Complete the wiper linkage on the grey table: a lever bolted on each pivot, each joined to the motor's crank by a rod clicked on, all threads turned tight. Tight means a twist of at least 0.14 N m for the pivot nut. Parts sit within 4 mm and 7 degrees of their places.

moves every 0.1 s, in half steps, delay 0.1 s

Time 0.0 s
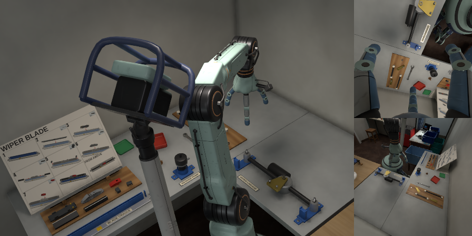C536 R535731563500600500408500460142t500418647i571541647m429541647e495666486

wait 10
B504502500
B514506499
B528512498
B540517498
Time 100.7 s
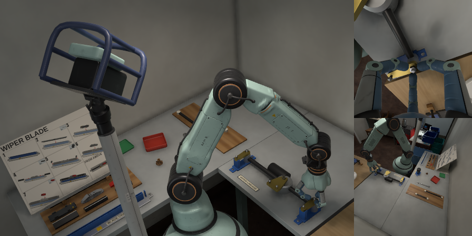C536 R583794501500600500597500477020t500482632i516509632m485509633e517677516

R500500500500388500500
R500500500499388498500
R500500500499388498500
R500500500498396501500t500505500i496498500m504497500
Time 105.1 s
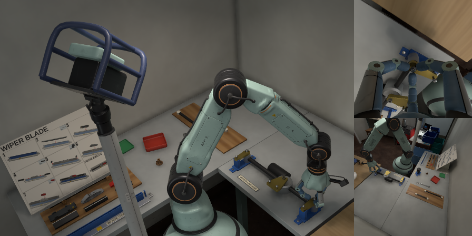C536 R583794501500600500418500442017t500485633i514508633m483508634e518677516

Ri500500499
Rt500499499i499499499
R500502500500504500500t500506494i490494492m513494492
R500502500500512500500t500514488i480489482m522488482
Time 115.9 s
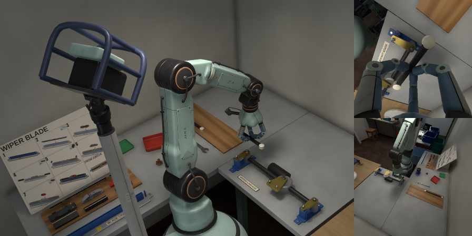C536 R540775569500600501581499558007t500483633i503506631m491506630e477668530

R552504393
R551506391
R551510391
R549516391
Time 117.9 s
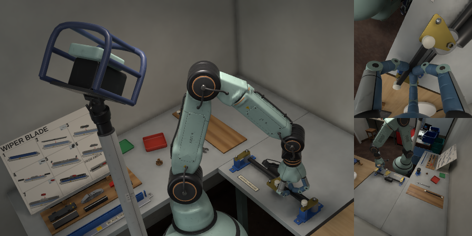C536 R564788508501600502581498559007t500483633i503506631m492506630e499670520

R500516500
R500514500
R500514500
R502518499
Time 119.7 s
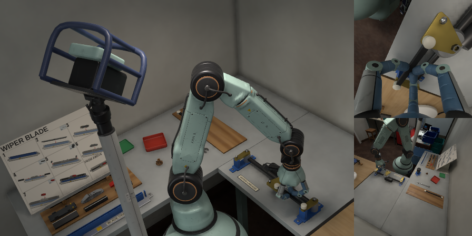C536 R564792508501600502581498559007t500483632i503506631m492506631e501670520

Rt500511493i488491489m512493490
Rt500499500i499500500m501500500
Rt500498500i502501500m498501500
Rt500496500i504502500m496502500
Rt500491499i514507499m491505500
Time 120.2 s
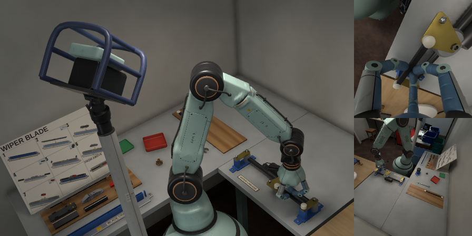C536 R564791508501600502581498559010t500481633i504507632m490507631e501670520

Ri514506500m491505501
Rt500498500i512504501
Rt500503501i506501501
hold
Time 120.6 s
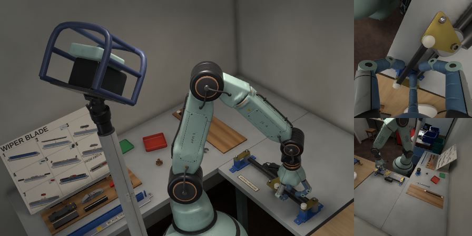C536 R564791508501600502581498559030t500474632i518512632m482512632e501670520

Rm499500500
hold
Ri501500500
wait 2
R497480503
R492462510t500499500i501500500m498501500
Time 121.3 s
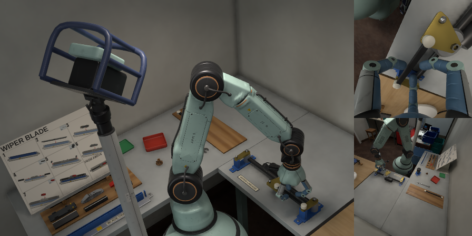C536 R564791508501600502581498559030t500477633i520512632m480512632e501670520

R481458530
R469462554
R455466577t500499500
R442470592501500502500
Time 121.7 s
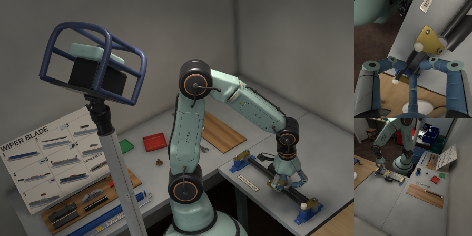C536 R560783514502600502581498559032t500476633i521512632m479513632e490668522

R435478603
R434484609
R434488609
R434490607
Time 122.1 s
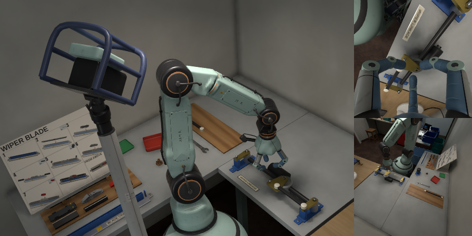C536 R547777536502600501581498559033t500475633i521512632m479513632e475667525

R432492610501502502500
R432496610
R434500609503500503500
R433500612
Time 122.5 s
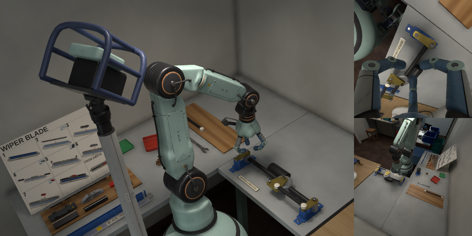C536 R533776560502600500581499558033t500475633i521512632m479513632e468667524

R434502607
R432506608
R432508610
R434510609501502504500
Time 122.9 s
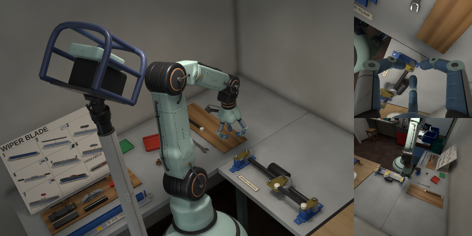C536 R518776584501600500581499558033t500475633i521512632m479513632e470668527

R432512610
R433514612
R433516612
R434520609
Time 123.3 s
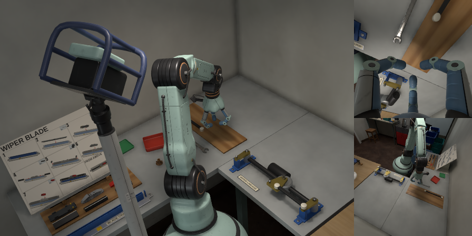C536 R504778608501600500582500557033t500475633i521512632m479513632e473672540

R434524607
R434528607
R439532602
R444536592501500502500
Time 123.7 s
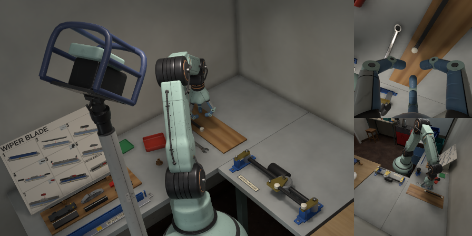C536 R490783631501600500582500557033t500475633i521512632m479513632e473680556

R453536577
R463536562
R475530544
R483524529
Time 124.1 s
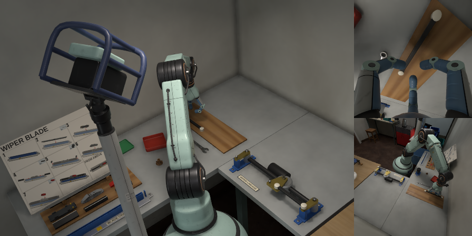C536 R479790648500600499582500557033t500475633i521512632m479513632e471691571

R490514517
hold
hold
hold
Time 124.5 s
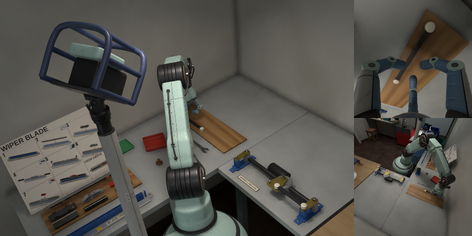C536 R477793653500600500582500557033t500475633i521512632m479513632e471695574

R501516498
R501532498
R501540498
R500538500502498499500
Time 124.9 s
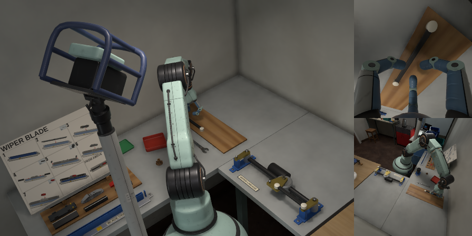C536 R477797652500600500582500557033t500475633i521512632m479513632e471696575

R500532500
R500522500
R500512500
hold
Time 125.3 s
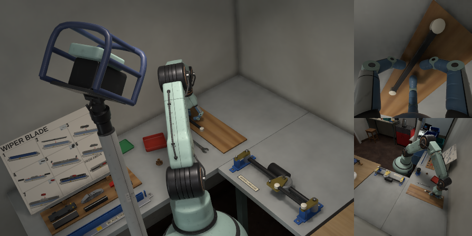C536 R477804652500600501581500558033t500475633i521512632m479513632e471698577

hold
Rt500505500i496498500m504497500
hold
Rt500505500i496498500
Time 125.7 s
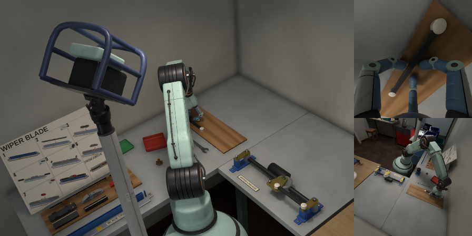C536 R477804652500600501581500558029t500478633i519511632m480512632e471698577

Rt500504500i496498500m504498500
Ri496497500m504498500
Rt500503500i496497500m504498500
Rt500501500i496497500m504498500
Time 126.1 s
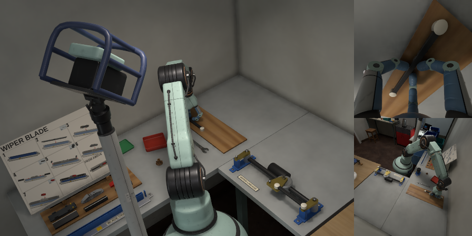C536 R477804652500600501581500558019t500482633i515509633m485509632e471698577

Rt500499500i495497500m504498500
Rm504497500
Ri495497499m504497500
Rt500500499i495497499m504497500
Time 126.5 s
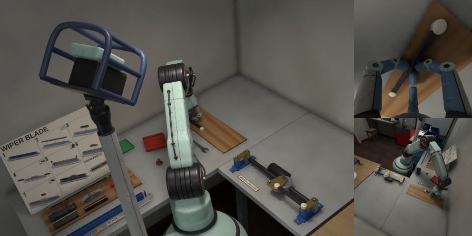C536 R477804652500600501581500558014t500481633i511507633m489507633e471698577

Ri495497499m505497499
Ri495497499m500499499
Rt500502499i499499499m501499499
Rt500510495i490493491m510494492
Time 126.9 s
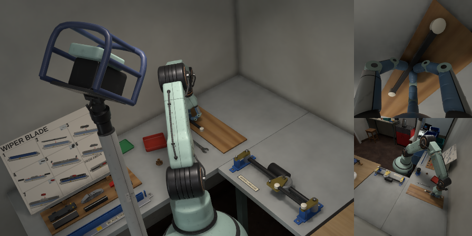C536 R477804652500600501581500558010t500480633i507505633m491505633e471698577

Rt500517489i482488481m520488482
Rt500522484i477485473m524485474
Rt500521485
Rt500522485i477485474
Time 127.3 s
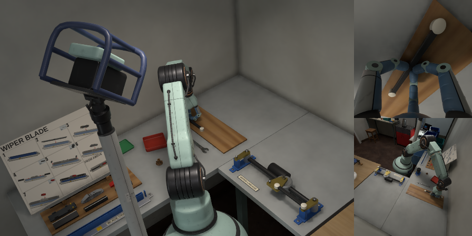C536 R477804652500600501581500558006t500482632i505505632m494505631e471698577

hold
Rt500521484
R500498500
R501482498
R504462493
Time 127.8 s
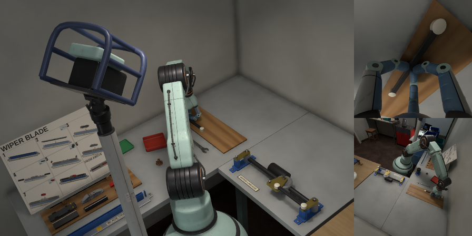C536 R477804652500600501581500558006t500482633i505506632m494506632e471698577

R512446482
R518438468
R531436448
R543436430
